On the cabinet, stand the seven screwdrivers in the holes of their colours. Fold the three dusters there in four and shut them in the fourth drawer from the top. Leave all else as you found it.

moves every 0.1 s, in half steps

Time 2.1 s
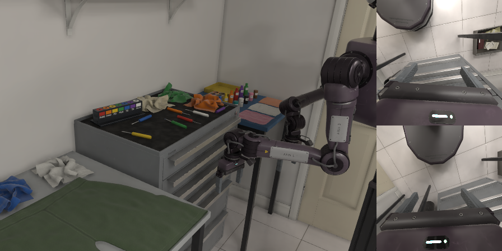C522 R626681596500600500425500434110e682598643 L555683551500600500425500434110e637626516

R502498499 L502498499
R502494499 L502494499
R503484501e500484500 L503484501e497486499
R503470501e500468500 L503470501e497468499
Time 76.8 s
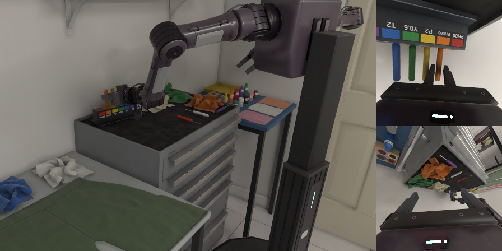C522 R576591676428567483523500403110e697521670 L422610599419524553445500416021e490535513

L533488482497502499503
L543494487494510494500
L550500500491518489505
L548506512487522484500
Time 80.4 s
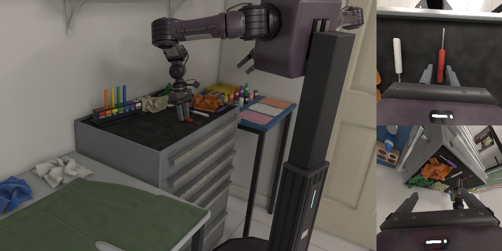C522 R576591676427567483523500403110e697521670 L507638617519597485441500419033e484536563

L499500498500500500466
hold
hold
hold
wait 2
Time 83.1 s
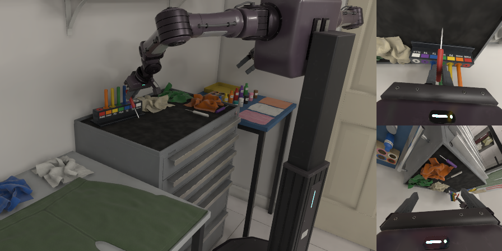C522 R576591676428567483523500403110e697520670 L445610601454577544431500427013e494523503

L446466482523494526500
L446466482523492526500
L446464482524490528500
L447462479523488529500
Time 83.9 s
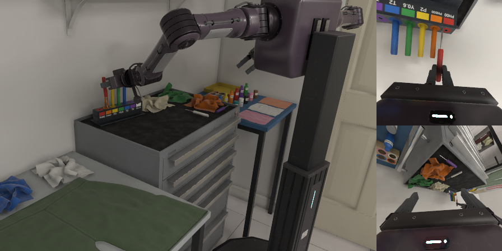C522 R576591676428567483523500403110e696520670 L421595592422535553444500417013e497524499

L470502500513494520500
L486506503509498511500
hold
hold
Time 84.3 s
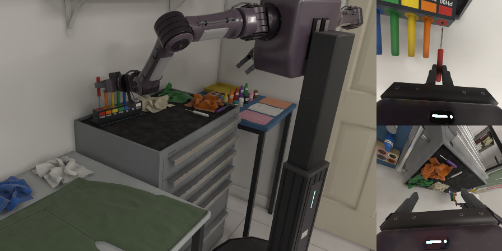C522 R576591676428567483523500403110e696520670 L416596593418524553446500416013e494527504

L504496498
hold
L501500502
L501504502
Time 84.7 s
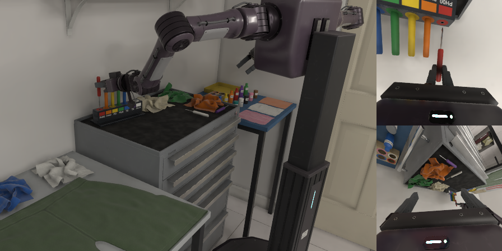C522 R576591676428567483523500403110e697520670 L417596592419524553446500416013e494527504

L503506501
L503508501
L503508501
L502508499
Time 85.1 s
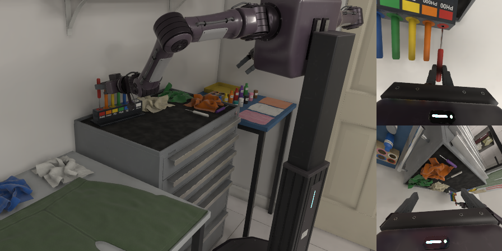C522 R576591676428567483523500403110e697520670 L416598593419524553446500416013e493527505

L502508499
L503508501
L504508498
L504508498
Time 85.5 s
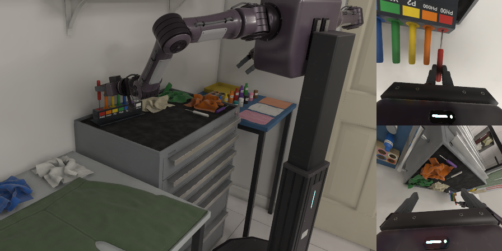C522 R576591676428567483523500403110e697520670 L416600593419524553446500416013e492528506

L502508499
L502508499
L502508499
L504510498
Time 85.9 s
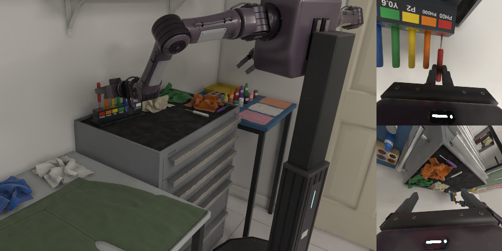C522 R576591676428567483523500403110e697520670 L416602593419524553446500416013e492529508

L504510498
L502508499
L502508499
L502508499
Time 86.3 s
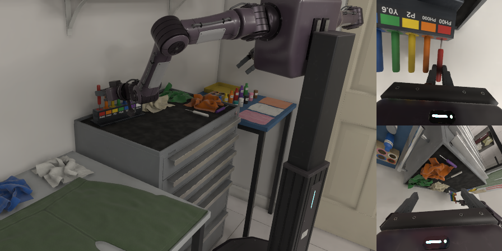C522 R576591676428567483523500403110e697520670 L416605593419524553446500416013e491530509

L503508501
L504508500
L504508498
L501508497
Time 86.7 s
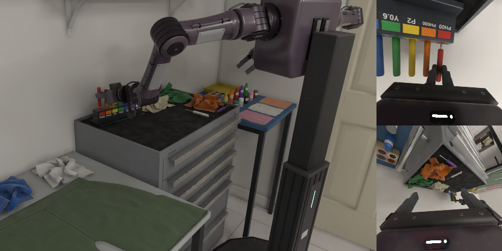C522 R576591676428567483523500403110e697520670 L417607593419524553446500416013e490532511

L502508499
L503508501
L502508499
L502506499
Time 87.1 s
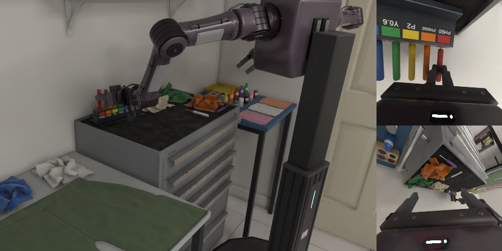C522 R576591676428567483523500403110e697520670 L416609593419524553446500416013e490533512

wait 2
L504498498
hold
L502498499500500500510
L502498499500500500508
hold
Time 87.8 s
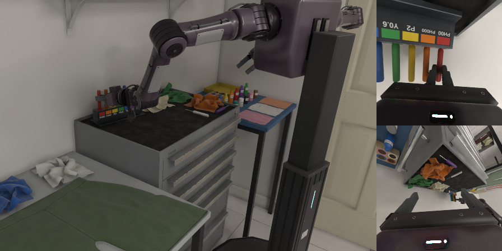C522 R576591676428567483523500403110e697520670 L416610593419524553446500416013e490533512

hold
hold
hold
hold
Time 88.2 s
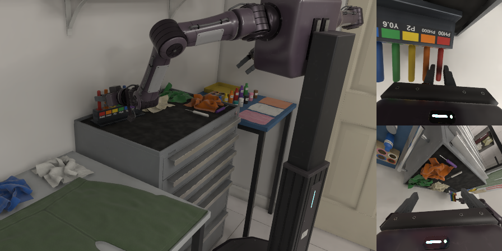C522 R576591676428567483523500403110e697520670 L416610593419524553446500416021e490533512

hold
L518492492
L536490487499504498503
L555494492494512494500
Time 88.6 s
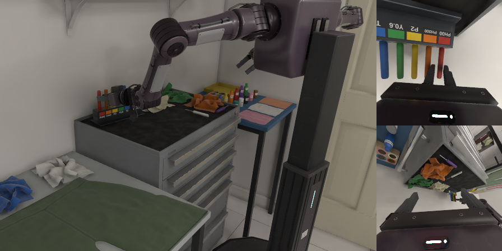C522 R576591676428567483523500403110e697520670 L419609592419525553445500416021e491532510

L569498505489520488506
L572504519487524484500
L570512528486526483503
L568516531484528484500
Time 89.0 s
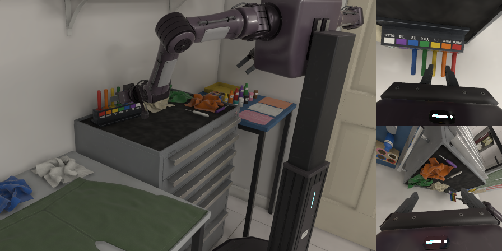C522 R576591676428567483523500403110e696520670 L433610594431537562433499426030e495527502

L565514530484528484500
L563514527482528485500
L561512523482530487504
L559510524485532490500
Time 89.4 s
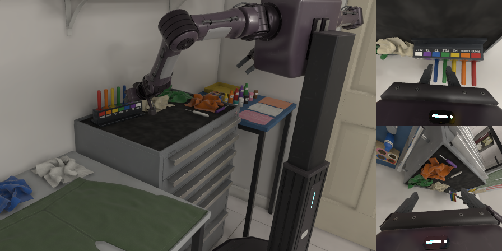C522 R576591676428567483523500403110e696520670 L449614602453555569417499444034e497525499

L556510522486532492500
L556512522484530493500
L554510523483530494500
L555510520483532494500
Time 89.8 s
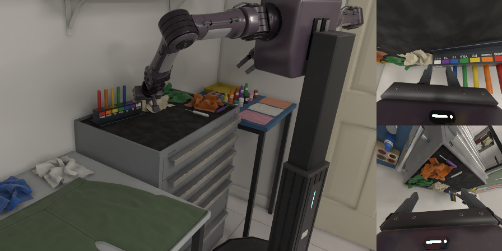C522 R576591676428567483523500403110e696520670 L461617607474565571406499466034e496525500

L556510519484532495500
L555510517484532495500
L551508518485532497500
L544508514484532500500
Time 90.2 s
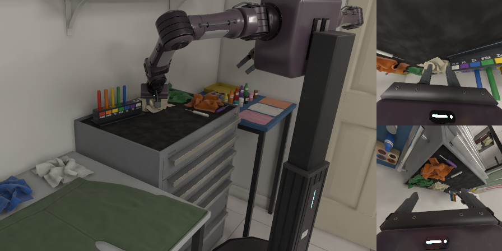C522 R576591676428567483523500403110e696520670 L473619611493574566400499490034e494525504

L538506511484532500500e479500532
L534506508485532502500e477494533
L532506508485532502500e479498537
L532506508485532502500
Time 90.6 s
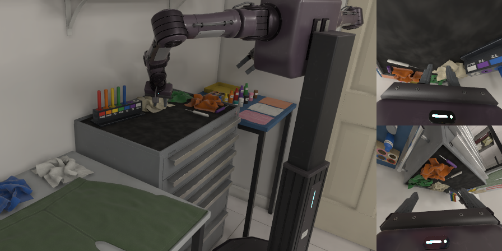C522 R576591676428567483523500403110e697521670 L480621613506581558401499512034e490525511

L533506507488532502500
L532506505487534505500
L531506506487534505500
L532506508487532505500
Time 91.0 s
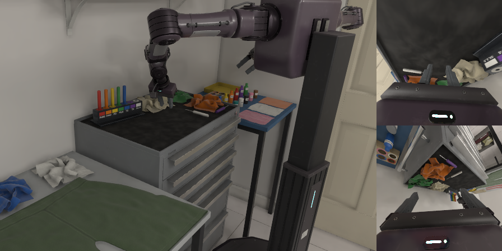C522 R576591676428567483523500403110e697521670 L487623615519588545409499541034e486525519

L531506506488532507500
L529504507488532507500
L529504507489532509500
L529506507490532510500
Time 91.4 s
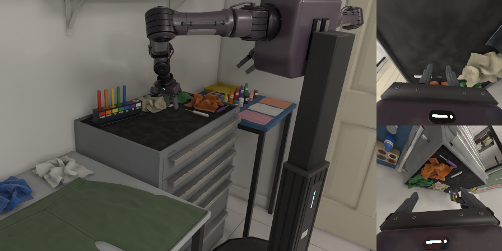C522 R576591676428567483523500403110e697521670 L494624617523592531422499562034e483525529

L531506506490532510500e489488559
L529506507490532510500e491486562
L527504508490534510500e494494560
L529506507491534512500
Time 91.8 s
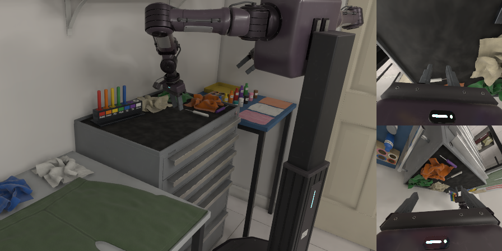C522 R576591676428567483523500403110e697521670 L500626619522596517440499580034e481523542

L527506508492532511500
L527504508493532513500
L527504508494532515500
L526506506494532515500
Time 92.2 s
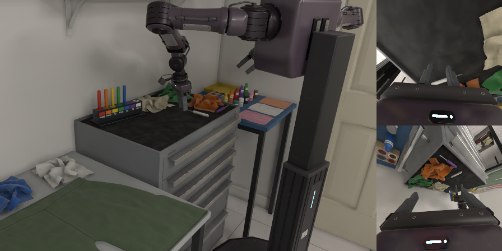C522 R576591676428567483523500403110e697521670 L506627622515599507462499593034e481522553

L527506508495532512500
L527504508496532514500
L526504511499534514500e511488553
L526504511499534514500e514492554
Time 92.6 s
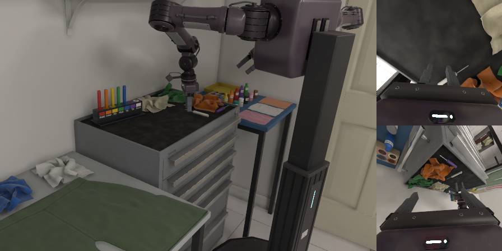C522 R576591676428567483523500403110e697521670 L512629624506600502487499599034e483521564

L526504511499532514500e514500550
L526506511501532513500e515500544
L526506511501532513500e517498543
L526504511501532513500e519498547
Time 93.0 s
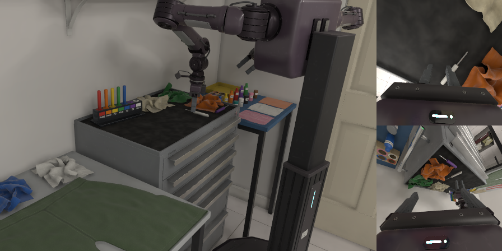C522 R576591676428567483523500403110e697521670 L518630627495600501513500599034e486520574

L527504512503532514500e520498544
L527506512505532513500e520498539
L527504512505532513500
L525504512507532512500
